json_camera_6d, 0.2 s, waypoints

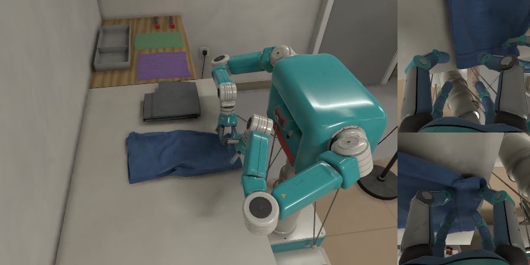R 126 31 1293, 5 91 41, 79 21 -57, 40, tips 0 -27 123, 26 0 123, 0 26 123, -27 0 123. L 152 85 1137, -20 49 85, -76 -63 18, 59, tips 0 36 123, 36 0 123, 0 -36 123, -36 0 123. Base. Camera 946, 0 -72 -69
{"right": {"position": [0.126, 0.031, 1.293], "rotation": [0.608, -0.352, 0.712, 0.793, 0.213, -0.571], "gripper": 0.040, "thumb": [0.000, -0.027, 0.123], "index": [0.026, 0.000, 0.123], "middle": [0.000, 0.026, 0.123], "ring": [-0.027, 0.000, 0.123]}, "left": {"position": [0.152, 0.085, 1.137], "rotation": [-0.622, 0.603, -0.499, -0.756, -0.628, 0.183], "gripper": 0.059, "thumb": [0.000, 0.036, 0.123], "index": [0.036, 0.000, 0.123], "middle": [0.000, -0.036, 0.123], "ring": [-0.036, 0.000, 0.123]}, "base": [0.000, 0.000, 0.000]}

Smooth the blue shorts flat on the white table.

{"right": {"position": [0.124, 0.025, 1.308], "rotation": [0.608, -0.352, 0.712, 0.793, 0.212, -0.571], "gripper": 0.040, "thumb": [0.000, -0.027, 0.123], "index": [0.026, 0.000, 0.123], "middle": [0.000, 0.026, 0.123], "ring": [-0.026, 0.000, 0.123]}, "left": {"position": [0.152, 0.085, 1.137], "rotation": [-0.623, 0.607, -0.493, -0.757, -0.627, 0.184], "gripper": 0.059, "thumb": [0.000, 0.036, 0.123], "index": [0.036, 0.000, 0.123], "middle": [0.000, -0.037, 0.123], "ring": [-0.037, 0.000, 0.123]}, "base": [0.000, 0.000, 0.000]}
